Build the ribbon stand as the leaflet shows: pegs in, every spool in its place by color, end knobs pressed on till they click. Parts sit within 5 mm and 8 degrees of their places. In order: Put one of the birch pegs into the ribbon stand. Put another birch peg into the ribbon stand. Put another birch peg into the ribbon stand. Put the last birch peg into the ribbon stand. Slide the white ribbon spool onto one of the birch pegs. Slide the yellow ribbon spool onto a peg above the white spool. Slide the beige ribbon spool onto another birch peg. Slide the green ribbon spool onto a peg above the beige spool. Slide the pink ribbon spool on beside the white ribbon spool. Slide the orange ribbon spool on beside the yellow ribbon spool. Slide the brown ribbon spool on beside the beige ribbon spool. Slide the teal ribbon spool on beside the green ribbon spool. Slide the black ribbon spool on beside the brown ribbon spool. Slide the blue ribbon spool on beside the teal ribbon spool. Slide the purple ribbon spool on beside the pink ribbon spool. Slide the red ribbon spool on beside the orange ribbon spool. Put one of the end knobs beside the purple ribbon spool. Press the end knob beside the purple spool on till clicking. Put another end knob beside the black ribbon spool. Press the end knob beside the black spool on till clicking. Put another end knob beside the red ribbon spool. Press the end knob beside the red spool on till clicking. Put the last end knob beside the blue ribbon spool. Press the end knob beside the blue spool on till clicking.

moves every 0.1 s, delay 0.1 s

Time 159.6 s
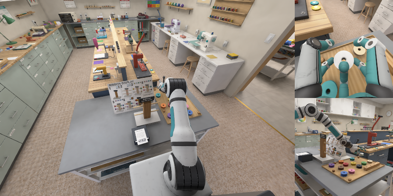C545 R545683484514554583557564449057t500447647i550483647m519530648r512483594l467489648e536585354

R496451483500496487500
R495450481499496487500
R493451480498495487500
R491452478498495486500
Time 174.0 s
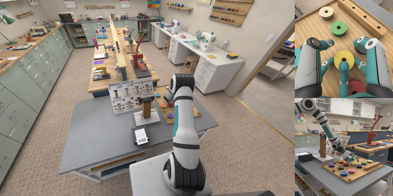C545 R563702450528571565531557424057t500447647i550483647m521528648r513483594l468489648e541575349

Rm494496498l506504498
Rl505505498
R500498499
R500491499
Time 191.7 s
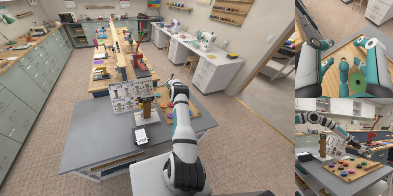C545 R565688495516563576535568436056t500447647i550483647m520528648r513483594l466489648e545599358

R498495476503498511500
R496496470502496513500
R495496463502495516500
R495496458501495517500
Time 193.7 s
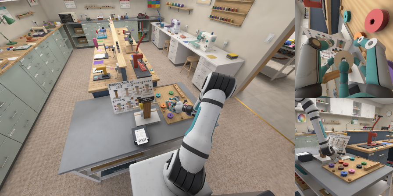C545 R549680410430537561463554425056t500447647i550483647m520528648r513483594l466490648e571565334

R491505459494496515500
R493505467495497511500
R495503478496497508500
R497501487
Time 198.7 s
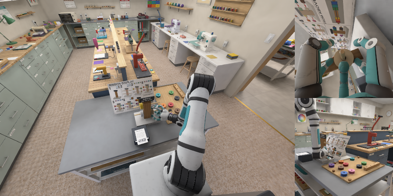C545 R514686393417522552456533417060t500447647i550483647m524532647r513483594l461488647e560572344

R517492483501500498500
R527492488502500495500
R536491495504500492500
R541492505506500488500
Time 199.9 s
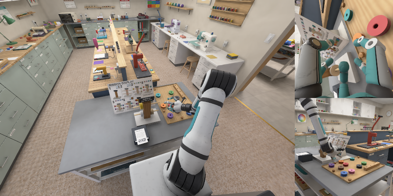C545 R548680411435548559485568429060t500447647i550483647m524532647r513483594l461488647e567560331

R512501536507499483500
R512501536507499483500
R512502535507500483500
R512503535507500483500
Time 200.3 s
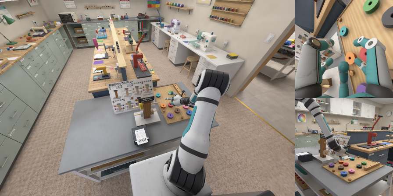C545 R554682428447556564505577437060t500447647i550483647m524532647r513483594l461488647e564562334

R511503535506499482500
R511504535506500482500
R511504534506500483500
R511504534506499483500
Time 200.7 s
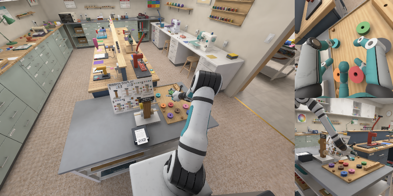C545 R560684444462562569527578444060t500447647i550483647m524532647r513483594l461488647e561566339

R511505534506499482500
R511506533505500482500
R511506532505500483500
R510506531505499483500
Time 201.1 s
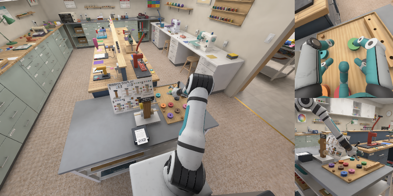C545 R564686457476564572545574450060t500447647i550483647m524532647r513483594l461488647e558572344

R509507528504499484500
R506505520502500488500
R504503512502500493500
R503500506502500496500
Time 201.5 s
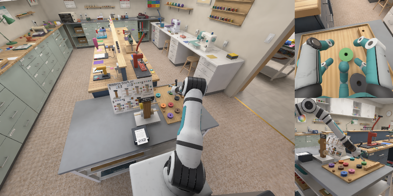C545 R569690469489565575561564454060t500447647i550483647m524532647r513483594l461488647e556580349

R501500502
R500499501500500499500
hold
hold
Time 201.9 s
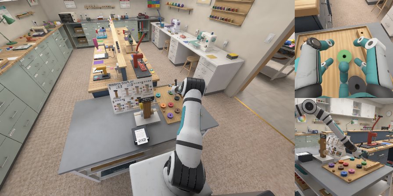C545 R570690472491564576564562455060t500447647i550483647m524532647r513483594l461488647e556582350

hold
hold
R500503507
R500509514
R499518513
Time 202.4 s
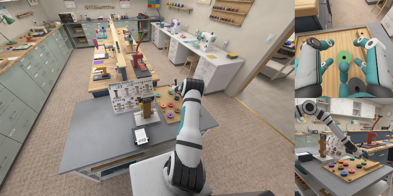C545 R570690473491564576564562455060t500447647i550483647m524532647r513483594l461488647e556583351

R499523508
R500520503
R501513500
R500506499
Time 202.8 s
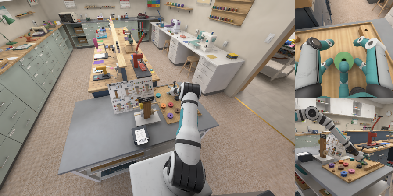C545 R569700477491565576564562455060t500447647i550483647m524532647r513483594l461488647e556593354

hold
hold
R500499499
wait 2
Rm498497500l504501500
hold
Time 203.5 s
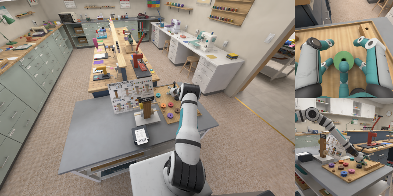C545 R570702477491564576564562455060t500447647i550483647m524532647r513483594l461488647e556595355

Rm498497500l504501500
Rm498497500l504501500
Rm497497500l504501500
Rm497497500l505502500
Rm497496500l505502499
Rm496496499l506503498
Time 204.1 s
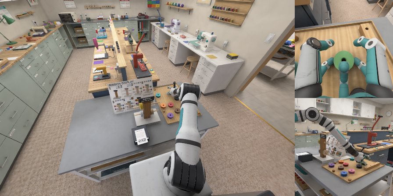C545 R570702478491564576564562455057t500447647i550483647m521529647r513483594l466489648e556595355

Rm495495498
Rl506504498
hold
Rm494496498
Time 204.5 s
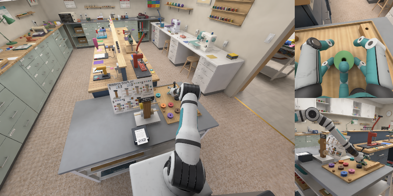C545 R570702478491564576564562455057t500447647i550483647m521528648r513483594l467489648e556595355

R500497498
R500490498
R500483499
R500481499
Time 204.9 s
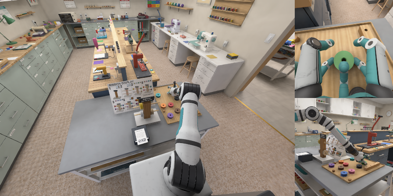C545 R570699477491564576564562455057t500447647i550483647m520528648r513483594l467489648e556593354

R499482499
R499489498
hold
hold
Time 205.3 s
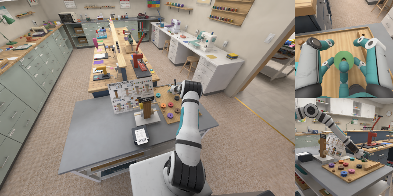C545 R570694477491564576564562455057t500447647i550483647m520528648r513483594l467489648e556588353

hold
R499491496500501501500
R498482492499501504500
R496479483497502508500
R494483475495503512500
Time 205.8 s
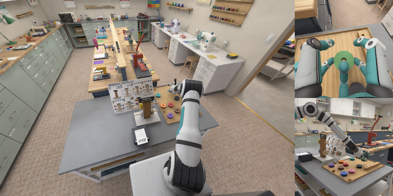C545 R569691476491564576563563454057t500447647i550483647m520528648r513483594l467489648e556585351

R491485471494504515500
R491487469493504516500
R491488468492504516500
R491488467492504516500
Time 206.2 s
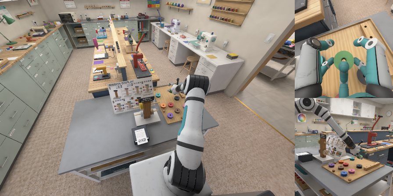C545 R566684464481568571545571445057t500447647i550483647m520528648r513483594l467489648e557574346

R490488467492504516500
R490488467491504516500
R491488468491504516500
R491487468491504516500
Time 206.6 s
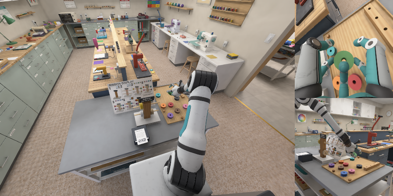C545 R561679450469570565524572434057t500447647i550483647m520528648r513483594l467489648e558565339

R490487468490504515500
R490487467490504515500
R490486467490504515500
R491485468489503515500
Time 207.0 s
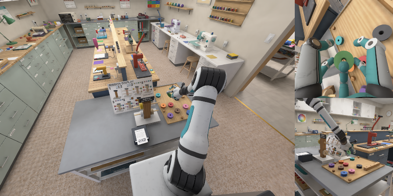C545 R557674436457570558503565424057t500447647i550483647m520528648r513483594l467489648e558558333

R491485469489503515500
R491485468489504515500
R491485468489504515500
R491484469489503514500
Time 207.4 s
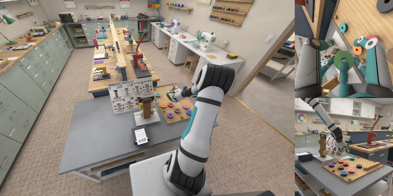C545 R552667423445567550485550415057t500447647i550483647m520528648r513483594l467489648e559552326

R491484469489503514500
R491484469489504514500
R490484469489503514500
R491484469489503514500
